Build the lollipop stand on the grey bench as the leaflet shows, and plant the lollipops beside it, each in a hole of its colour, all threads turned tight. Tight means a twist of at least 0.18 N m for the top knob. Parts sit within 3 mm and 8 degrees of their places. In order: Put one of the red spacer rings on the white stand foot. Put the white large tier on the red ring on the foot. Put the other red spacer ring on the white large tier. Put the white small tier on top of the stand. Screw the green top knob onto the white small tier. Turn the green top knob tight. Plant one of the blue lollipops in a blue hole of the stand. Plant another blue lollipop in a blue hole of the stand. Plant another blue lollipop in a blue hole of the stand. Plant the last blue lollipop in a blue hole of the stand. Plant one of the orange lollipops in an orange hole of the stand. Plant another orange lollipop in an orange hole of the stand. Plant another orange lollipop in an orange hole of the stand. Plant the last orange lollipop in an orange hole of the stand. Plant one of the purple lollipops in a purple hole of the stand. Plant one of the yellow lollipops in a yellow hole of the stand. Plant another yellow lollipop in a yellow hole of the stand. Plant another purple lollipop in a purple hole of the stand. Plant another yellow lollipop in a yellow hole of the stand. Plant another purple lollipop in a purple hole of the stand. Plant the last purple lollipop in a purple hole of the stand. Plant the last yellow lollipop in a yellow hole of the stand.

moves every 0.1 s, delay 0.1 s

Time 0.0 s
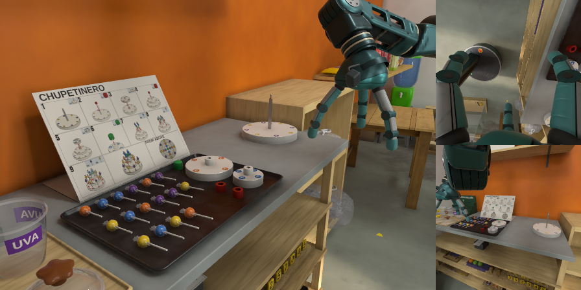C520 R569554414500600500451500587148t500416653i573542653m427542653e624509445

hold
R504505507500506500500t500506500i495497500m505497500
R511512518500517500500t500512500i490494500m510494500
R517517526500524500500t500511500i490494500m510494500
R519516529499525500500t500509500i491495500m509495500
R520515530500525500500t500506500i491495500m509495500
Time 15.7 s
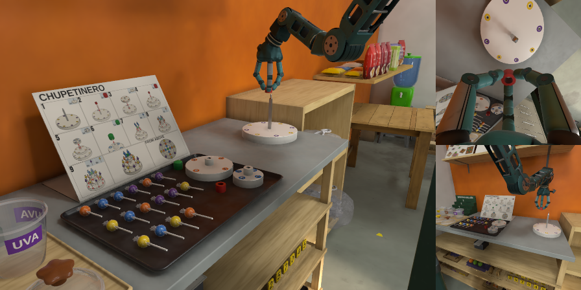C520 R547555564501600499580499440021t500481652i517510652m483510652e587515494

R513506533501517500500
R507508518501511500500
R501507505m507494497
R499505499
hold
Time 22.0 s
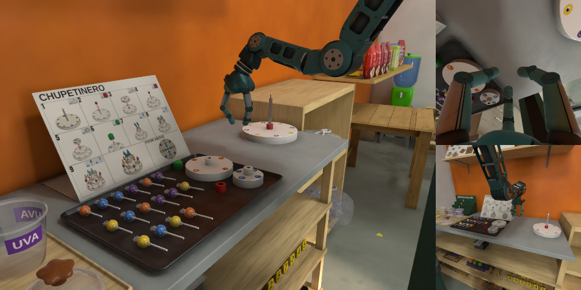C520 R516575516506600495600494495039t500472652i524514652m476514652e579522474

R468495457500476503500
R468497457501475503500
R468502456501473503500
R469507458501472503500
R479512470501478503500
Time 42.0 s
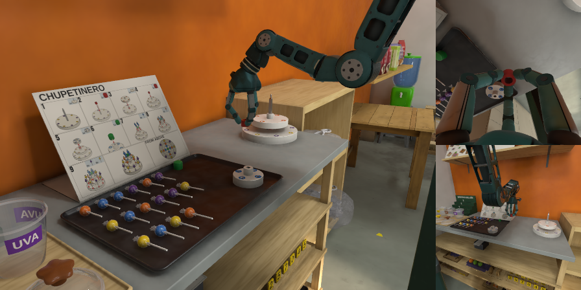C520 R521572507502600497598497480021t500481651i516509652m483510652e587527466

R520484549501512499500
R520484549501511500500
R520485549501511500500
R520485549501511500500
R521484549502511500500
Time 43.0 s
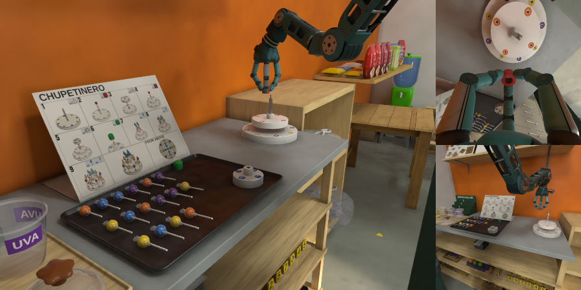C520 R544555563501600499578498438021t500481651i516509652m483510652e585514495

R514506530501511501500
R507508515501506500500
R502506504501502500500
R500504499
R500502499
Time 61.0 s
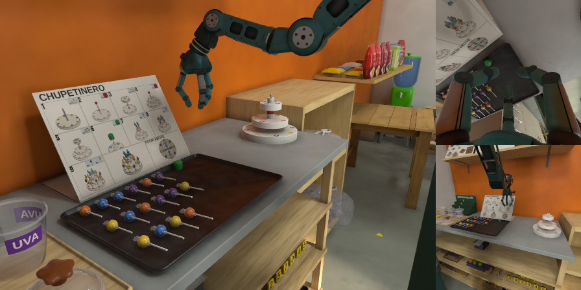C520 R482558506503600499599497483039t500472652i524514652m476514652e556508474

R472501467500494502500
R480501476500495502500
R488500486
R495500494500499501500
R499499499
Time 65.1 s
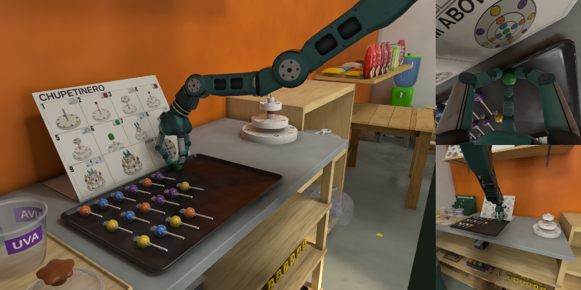C520 R467600490498600500600502493025t500480652i518510653m482510653e546528468

Rt500503497i491495494m509495494
Rt500508494i485492490m515491490
hold
hold
Rt500507498m514492493
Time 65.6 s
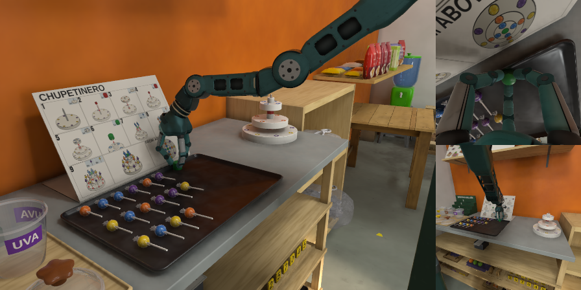C520 R467601490499600500600501493021t500482650i517510651m483510651e546528468

hold
hold
R503503500
R503497500e500492500
R503488500e500483500
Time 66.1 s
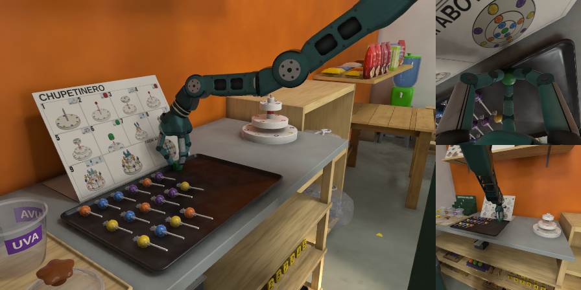C520 R468600490499600500600501493021t500482650i517510651m483510651e546528468

R501478500e500478500
R501472500e501479500
R501473500e501479500
R500477500e500478500
R499480500e499478500
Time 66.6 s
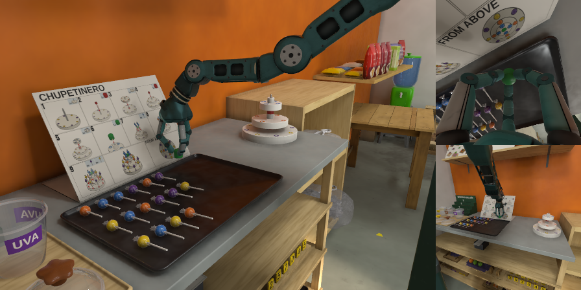C520 R468591490500600500600500493021t500482651i517510651m483510651e547518468

R499482500e499479500
R500488500e498478501
hold
hold
hold
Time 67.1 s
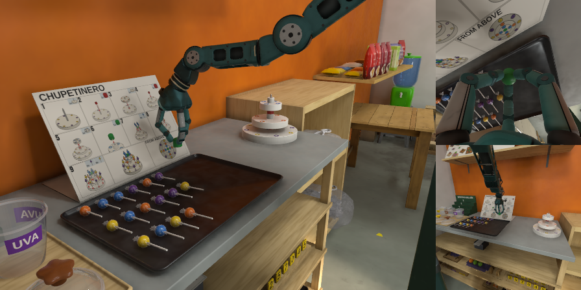C520 R468582490500600500600500493021t500482651i517510651m483510651e546507469

hold
hold
R513494517499499499500
R527489535498498497500
R533487543497498497500
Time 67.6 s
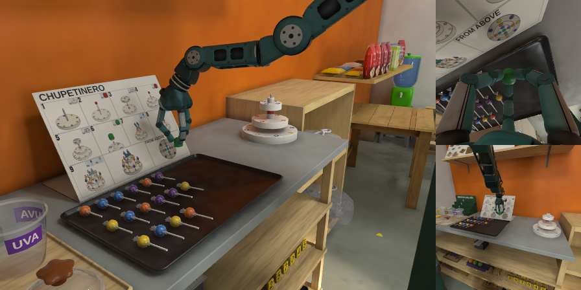C520 R470581493501600500600499494021t500482651i517510651m483510652e548509470

R533487543498498497500
R533487542498498497500
R533487540
R534486539499499498500
R535487538498498498500
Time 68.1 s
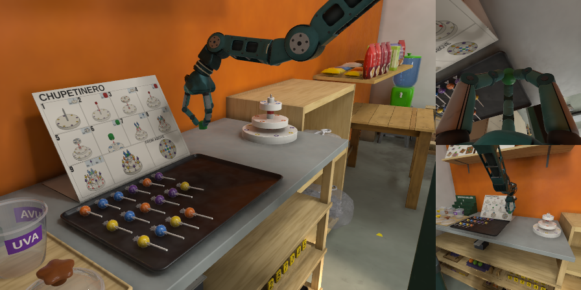C520 R488574516505600496600495497021t500482651i517510651m483510651e558513481

R536486539
R536486539499498499500t500508496i487492493m513491493
R536486538
R536486537500498500500
R536485536
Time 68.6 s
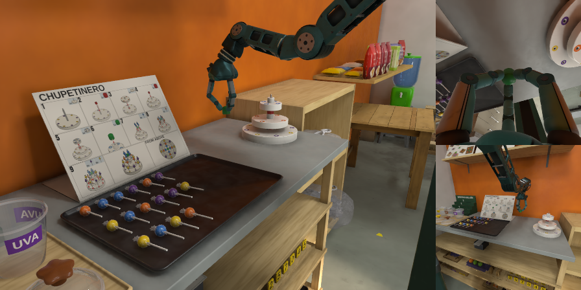C520 R507567536507600494600493501021t500482650i517510651m483510652e566513492

R537485536500498501500
R538485536501498501500
R538486536
R538485535501499501500
R539486534501498502500
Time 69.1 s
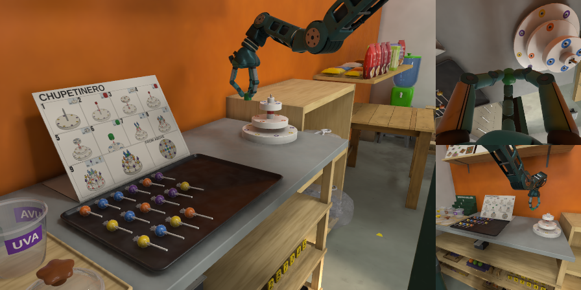C520 R527559556505600496600495504021t500482650i517510651m483510652e576509503

R539488534502498502500
R538492533502498502500
R532499527502498502500
R523506519502499501500
R511508510
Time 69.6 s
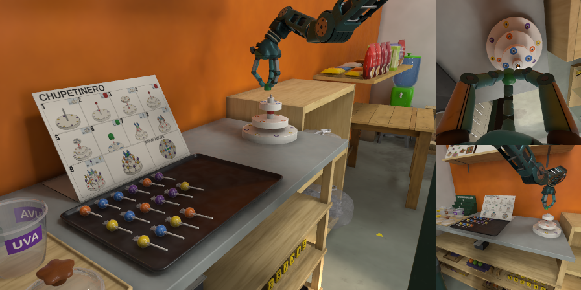C520 R547554573501600499600499507021t500482650i517510651m483510652e586503513

R503506503501500500500
R499504500
hold
hold
hold
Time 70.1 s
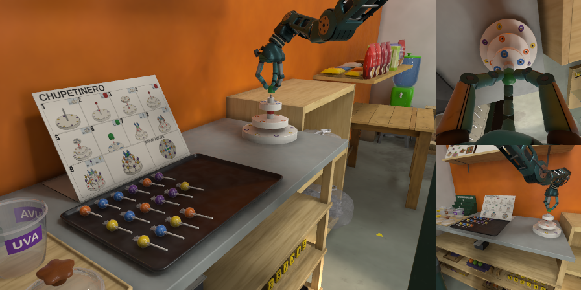C520 R550557576500600500600500508021t500482650i517510651m483510652e587502515

R500501500
R500503499
R499504499
R499505500
R500506500
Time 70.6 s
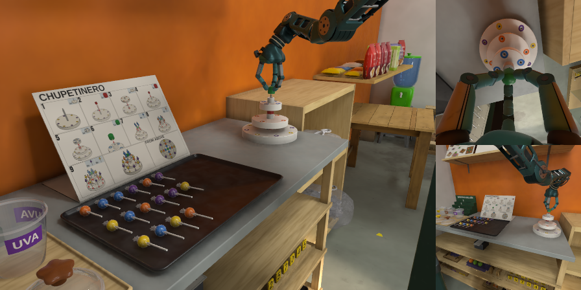C520 R550558576501600500600499508021t500482650i517510651m483510652e587502514

R501506500
R500506500
R500505500
R500505500
R500506499
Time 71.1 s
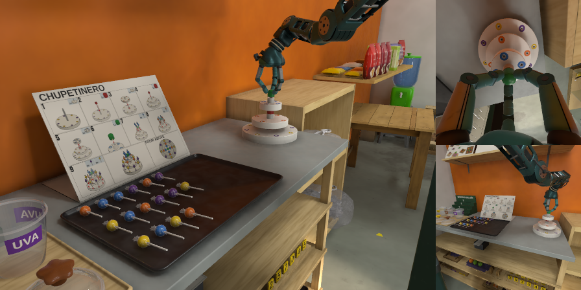C520 R550561576500600500600500508021t500482650i517510651m483510651e587502515

R500500500
hold
hold
hold
hold
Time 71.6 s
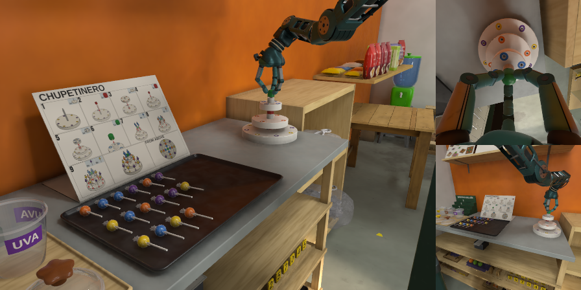C520 R550561576501600500600500508021t500482650i517510651m483510651e587502515

hold
R500501500500515500500
R500502500500530501500
R500502500500535501500
R500502500500536500500
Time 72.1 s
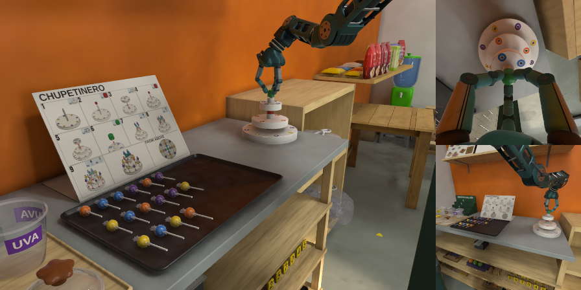C520 R550561576500600500600500493021t500482650i517510651m483510651e588507511

R500502501500537500500
R500502501500537500500
R500502501500537500500
R500502501500534500500
R499501501501521499500
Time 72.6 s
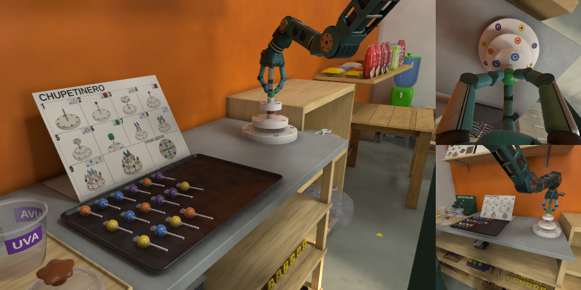C520 R550561576499600500569500427021t500482650i517510651m483510651e587514504

R499501501501508499500
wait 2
Rt500505498i490493495m510493495
Rt500502499i497498498m504498498
Rt500499500i501500500m499500500
Rt500499500
Rt500498500i501501500m499501500
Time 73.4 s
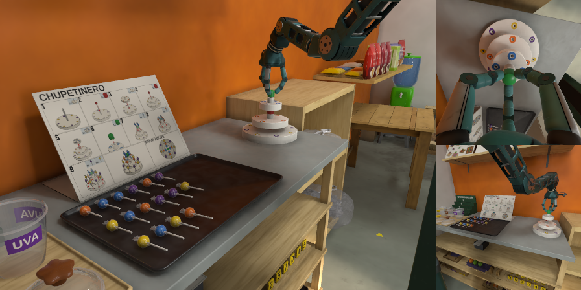C520 R550561577500600501554500416024t500481650i519511652m482511652e585515502

Rt500498500m499501500
R500501500
hold
R500501500499499500500
R500500501493496496500
R499499501488490491500
R498498501488476488500t500501500
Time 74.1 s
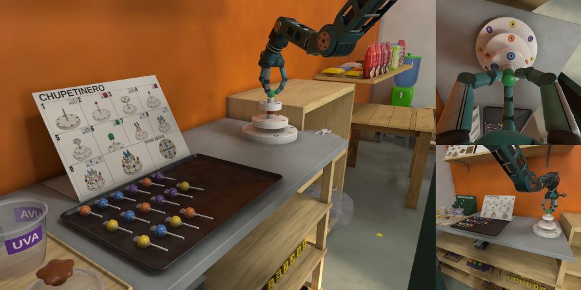C520 R550561577505600494557492419027t500479650i519511652m480511652e584513504

R498499500489463488500t500500501i501500500m499500500
R498499499492455491500t500500501
R499499498497450496500t500500499
R500500497499447499500t500500499
R501500497500446500500t500501499
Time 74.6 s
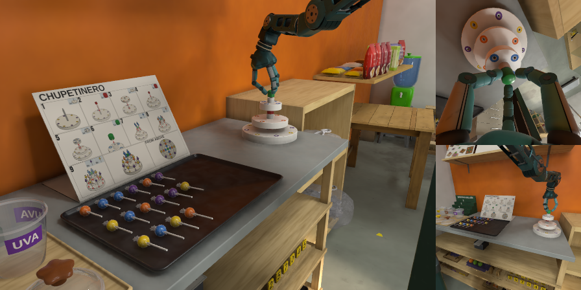C520 R550561576528596495594472482028t500479651i520512652m480512652e578494516

R501500498500445501500
R502501499500445501500
R502500499500446500500
R502500498500447499500
R502500498499446499500
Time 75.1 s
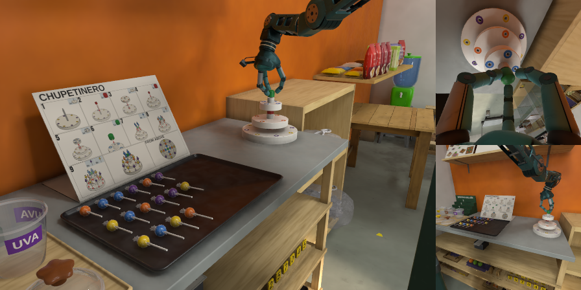C520 R550561576518596521565472571029t500479650i520512652m480512652e578494516

R503500499499446499500
R503499500500446500500
R502499501500446500500t500502500
R502500501500446499500
R501500501500445499500
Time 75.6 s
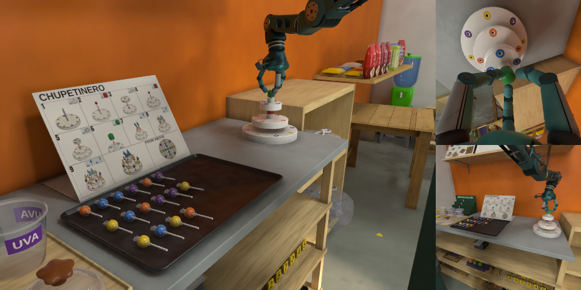C520 R551561576492596527474472592028t500479651i520512652m480512652e578492517

R501500501500445500500
R500500502500446500500
R500500502500446499500
R500500502500446499500
R499500502500446500500t500501499
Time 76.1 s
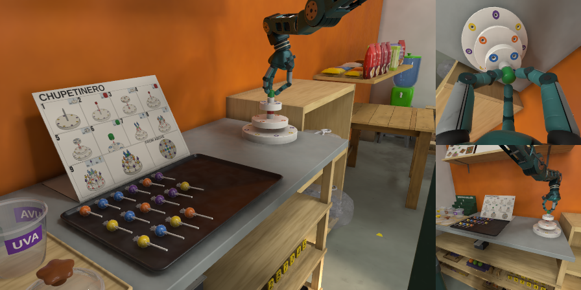C520 R551561576473596508408472527028t500480651i520512652m480512652e577492517

R499500502500445500500
R499500501500445500500
R498500501501446500500
R498501501501446500500
R497500501501446500500
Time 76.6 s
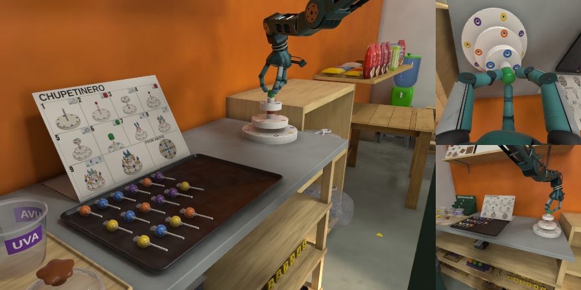C520 R551561576479596481429472435028t500480650i520512652m480512652e577493516

R498500501500458500500t500495502i496498500m504498500
R499501501500480500500i492496500m508495500
Rt500500501i497498499m504498499
R501500500501500500500t500506498i494497496m506497496
Rt500509497i492495495m508495495
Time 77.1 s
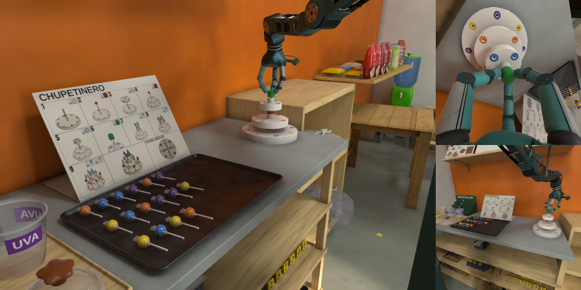C520 R550561577491596474468472409026t500476652i518510653m483510653e577493516

Rt500508498i491495496m509495496
R501500500499513500500t500507498i490494496m510494496
R502500499499534500500t500507498i489494495m511494495
R502501498500550500500t500508497i488493494m513493494
R501501498500555500500t500509497i487493494m513493493
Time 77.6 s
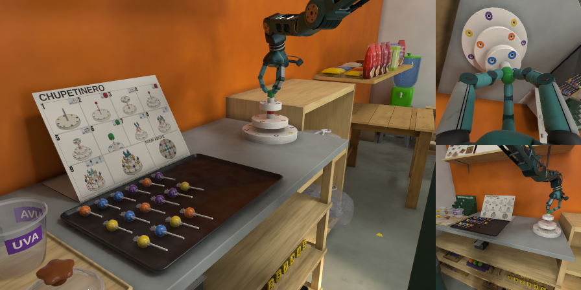C520 R551561577483596478440472425022t500480651i517510651m483510652e577494516

R501501498500555500500t500510496i486492493m515492492
R501501497500555500500t500511495i485492492m515492491
R500501497499555500500i484491491m517491491
R499501498499555500500t500512495i483491491m518490490
R499501498499555500500m518491490
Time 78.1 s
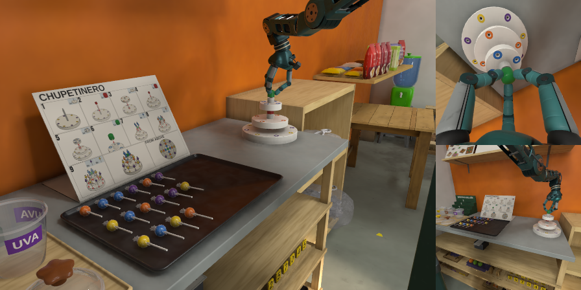C520 R551561576472596502404472503021t500481651i516509651m484509652e577493516

R499501498499555501500i482491490m517491490
R498501499499555501500
R498501499500556501500
R498501499500556501500t500512494i482491490m518491490
R498501500500555501500i482491490m518491490
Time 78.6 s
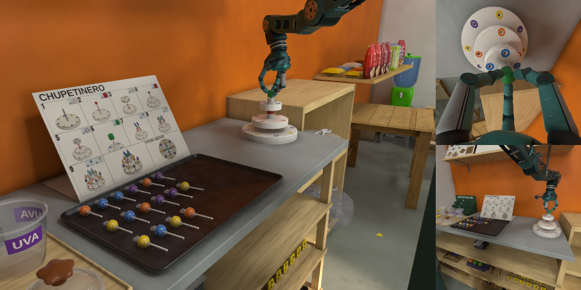C520 R551561576490596526462472588021t500481651i516509651m484509652e577491517

R498501501500555501500i482491490m518491490
R498501501500556501500i482492490m518491490
R499501501500544502500i482492490m518491490
R500501501500521502500i482492490m518492490
R500501500500505501500i482492490m518492490
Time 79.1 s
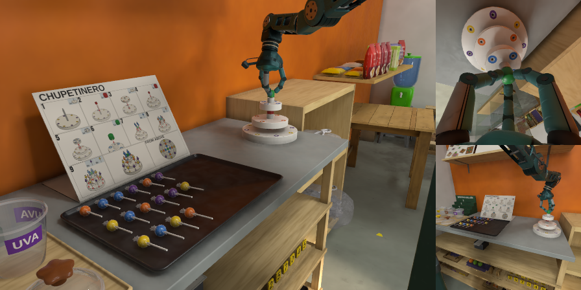C520 R550561576513596525542472586021t500481651i516509651m484509652e577492517

Ri482492490m518492490
Ri482492490m518492490
R500501501501512500500i482492490m518492490
R500501502501534500500i482492490m518492490
R499501502501550500500i482492490m518492490
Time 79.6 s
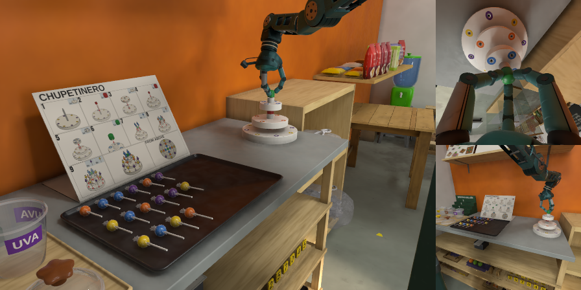C520 R550561576517596522558472577021t500481651i516509651m484509652e577492517

R500501502500555501500i482492490m518492490
R500501503500556501500i482492490m518492490
R501501503501556500500i481493490m518492490
R501501502501556500500t500512495i482493490m518493490
R502501502501555500500i482493491m518493490
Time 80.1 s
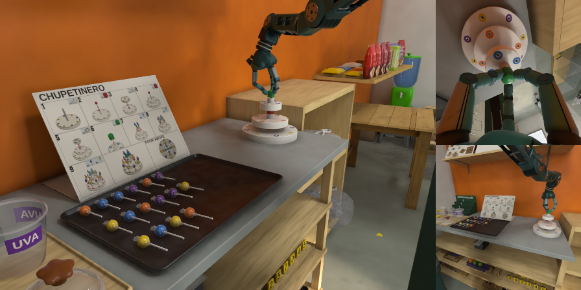C520 R550561576528596497596472492021t500481651i516509651m484509651e578493517

R502501502501555500500i482493490m518493490
R502501502501556500500i482493490m518493490
R502501501501543500500i482493490m518493490
R501501500501521499500i482493491m518493490
Ri482493491m519493490
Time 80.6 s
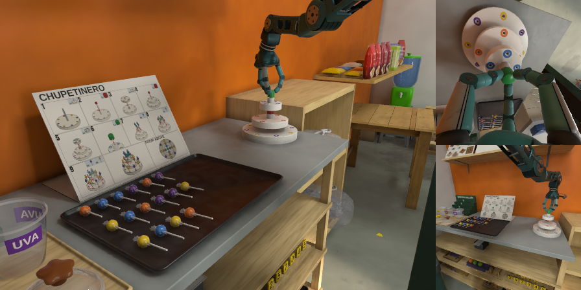C520 R550561577514596477553473420021t500481651i516509651m484509651e578495516

Ri482494491m519493490
Ri482494491m519493490
Rt500506498i490497496m510496496
Rt500499500i499500500m501500500
Ri501500500m499500500
Rt500499500i501501500m499501500
Rt500498500i502501500m498501500
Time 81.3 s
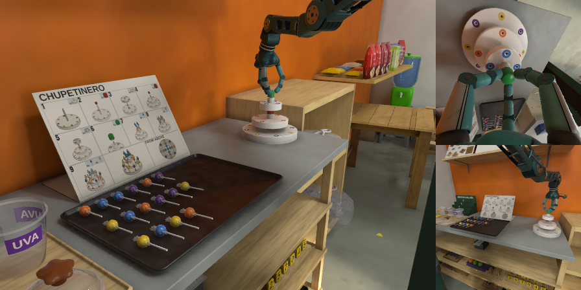C520 R550561576515596477552473419024t500479651i518510652m482510652e578495516

hold
hold
hold
R500499500500488500500
R499499499500466500500
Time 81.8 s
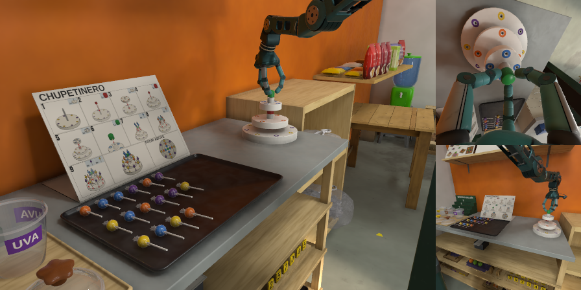C520 R550562576515596477552472419028t500477651i519511652m481511652e578495516

R499499499500450500500
R499499499500445500500
R499499499500445500500
R500500498499445500500
R500500498499445500500i501501500m498501500
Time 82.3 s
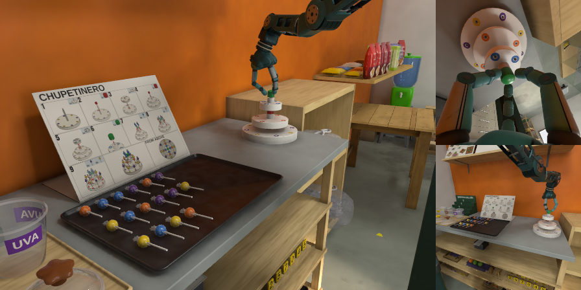C520 R550561576528596499596472495028t500477651i519511652m481511652e578494516

R501500498499445501500t500499500
R501500498500445500500i502501500
R502499499500445500500t500499501m499501500
R501499499499445500500t500499501
R502499499499445500500
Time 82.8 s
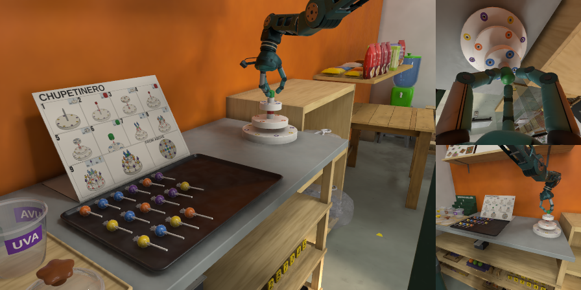C520 R550561576515596523553472580032t500476652i521512652m479512652e578493517

R502500499500445500500
R502501499500445500500
R502500500500445499500
R501499501500445499500
R501500500500445499500
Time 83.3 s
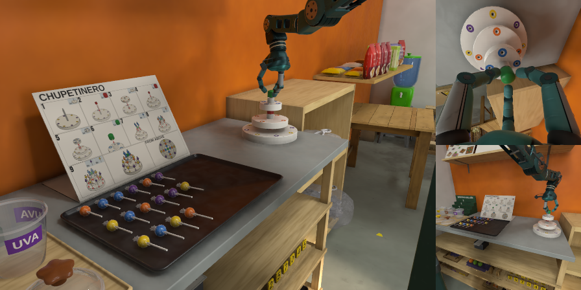C520 R551561576488596525459472587033t500475652i521512652m479512652e577491517

R501500501500445500500
R500500501500445500500
R500500502500445499500
R500500501500444499500
R499500501500444500500
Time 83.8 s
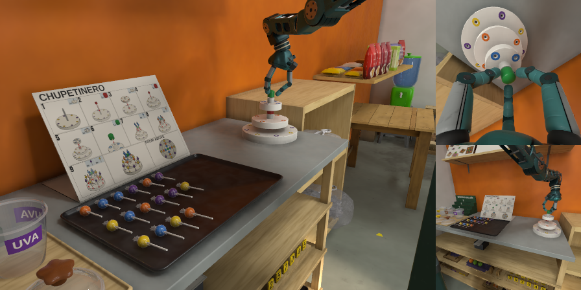C520 R551561576473596505406472519033t500475652i521512652m479512652e577491517

R499500501500445500500
R499500502501445500500
R498500502501445500500
R498500501500445500500
R499500501501457500500t500505500i496498500m504498500
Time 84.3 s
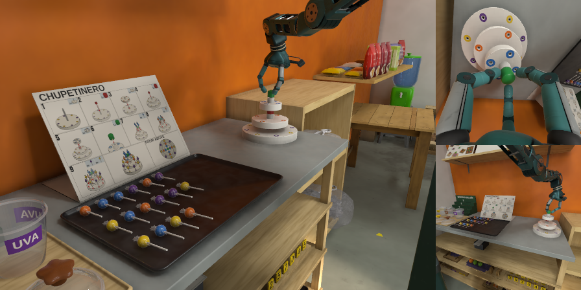C520 R551561576481596479436472429033t500475652i521512652m479512652e577493516

R500500501501480500500t500511500i491495500m509495500
Rt500503499i497498499m503498499
R500500500500500500500t500506497i493496496m508496496
Rt500511493i486492491m514492491
Rt500514493i484491491m517490490
